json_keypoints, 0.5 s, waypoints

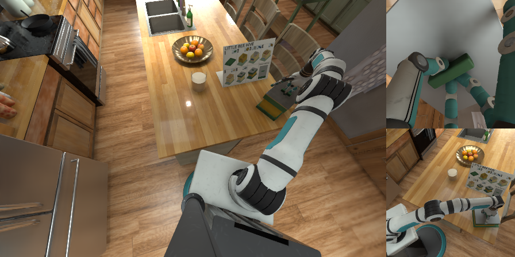R 746 -234 179, 1 0 -100, 84 -54 1, 17, tips 0 -18 146, 96 -31 142, 8 13 146, -8 14 146, -89 -29 145. Base. Camera 2 203 860, 40 12 -91, 29 -96 0
{"arm": {"points": [745.4, -233.9, 298.8, 730.7, -223.4, 178.7, 762.0, -243.7, 178.9], "thumb": [0.0, -18.2, 146.5], "index": [96.3, -31.2, 142.3], "middle": [8.4, 13.4, 146.3], "ring": [-8.4, 13.6, 146.4], "little": [-89.1, -28.7, 144.7]}, "base": [0.0, 0.0, 0.000]}

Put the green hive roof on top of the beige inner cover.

{"arm": {"points": [744.5, -232.9, 298.3, 726.5, -220.7, 178.0, 765.8, -246.1, 178.7], "thumb": [0.0, -22.3, 145.4], "index": [97.3, -31.2, 141.3], "middle": [12.8, 16.6, 145.5], "ring": [-12.6, 16.7, 145.4], "little": [-91.2, -29.7, 143.7]}, "base": [-0.2, 0.0, 0.000]}
